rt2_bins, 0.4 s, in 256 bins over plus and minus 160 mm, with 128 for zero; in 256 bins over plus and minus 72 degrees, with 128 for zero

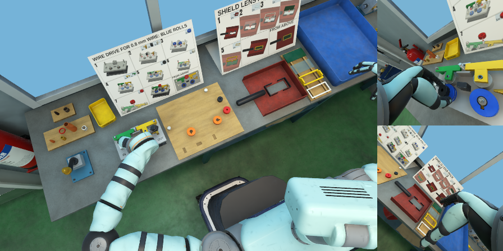R 321 -392 347, 0 0 -100, 100 0 0, 81, tips 13 -10 103, 18 89 104, 3 89 105. L 511 363 101, 0 -3 -100, -65 -76 2, 17, tips 13 -19 104, 13 -60 105, 5 -36 59. Base. Camera 243 240 966, 28 -13 -95, -42 -91 0

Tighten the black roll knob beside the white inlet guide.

0 128 128 128 128 128 128 0 128 128 128 128 128 128 128 128 128 128 128 129 129 128 171 202 128 128 128 128 128 128 128 128 129 128 128 128
